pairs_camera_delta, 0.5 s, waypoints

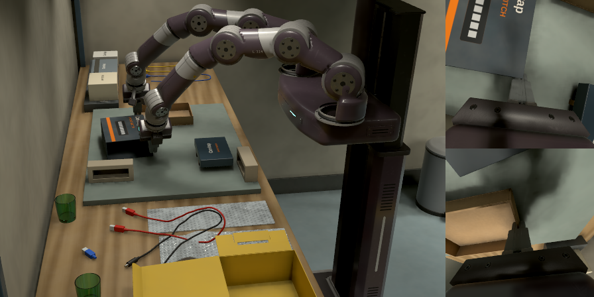R -308 -128 2047, -7 69 72, -99 6 -15, 2. L -219 -4 1777, -16 56 81, 96 -11 26, 1. Base. Camera 824, 1 -90 -43

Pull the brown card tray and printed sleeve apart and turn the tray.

R: position x=+15 y=-6 z=-17 rotation rx=+0.0 ry=-9.1 rz=-4.4 grip=-2 | L: position x=+0 y=+0 z=+0 rotation rx=-0.8 ry=-0.5 rz=-0.4 grip=-1 | base forward=-1 left=+0 turn_left=+0.0
